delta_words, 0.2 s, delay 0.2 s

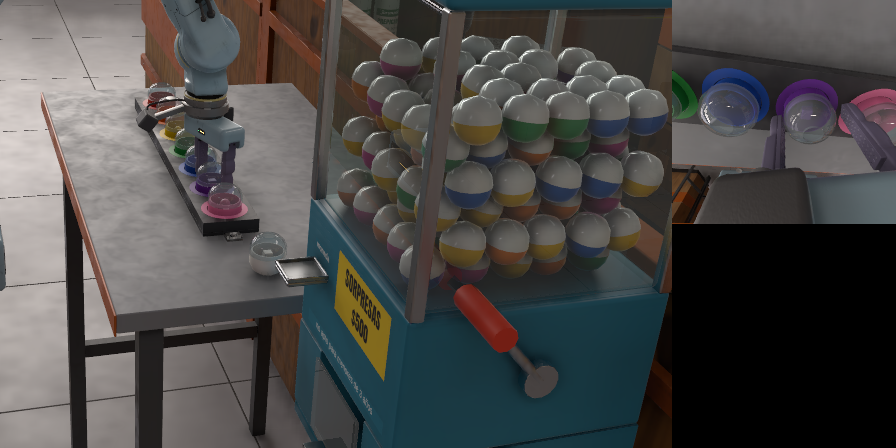R -152 656 1534, 0 100 0, 64 0 -77, 57. Base. Camera 703, 3 43 90, 100 -8 0

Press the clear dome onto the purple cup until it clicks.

R up 1 away 1 tipaway 0 close 1 B500500500
